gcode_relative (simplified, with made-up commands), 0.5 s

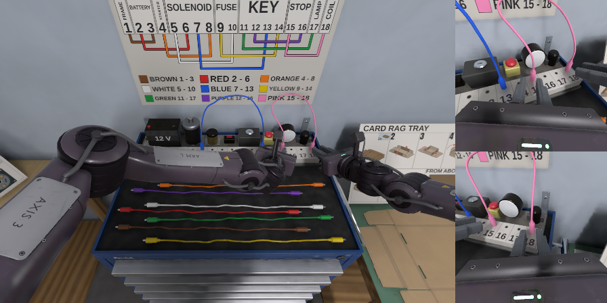R 643 -297 67, 87 26 -42, 30 -95 4, 18. L 643 -168 68, 84 -34 -42, -39 -92 -3, 18. Base. Head 0 46. Camera 137 -4 584, 70 0 -72, 0 -100 0

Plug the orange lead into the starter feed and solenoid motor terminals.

T1 G91 G1 X-32.1 Y-2.0 Z15.0 A-12.8 B11.5 C9.5 S18.0
T2 G91 G1 X-31.6 Y52.1 Z15.0 A13.4 B10.7 C-8.5 S18.0
